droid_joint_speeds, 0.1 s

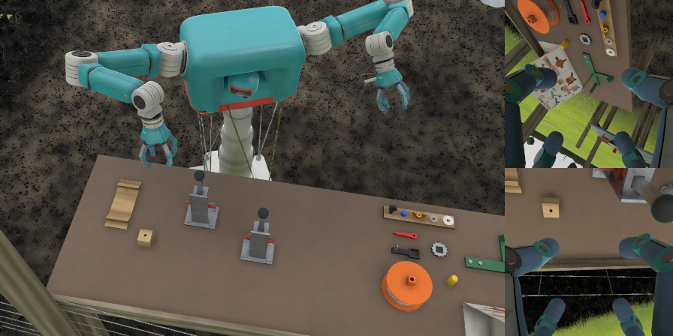R joints 106 91 -78 111 104 -86 17, 444 -363 1187, 34 2 -94, 84 45 31, 69, tips 0 -41 123, 42 0 123, 0 41 123, -41 0 123. L joints 105 114 -79 136 80 -74 62, 404 431 1192, 69 19 -70, -68 -17 -71, 74, tips 0 44 123, 43 0 123, 0 -43 123, -43 0 123. Torso joints 459. Base. Camera 1355 -384 2458, -53 19 -83, 25 97 5

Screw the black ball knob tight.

done
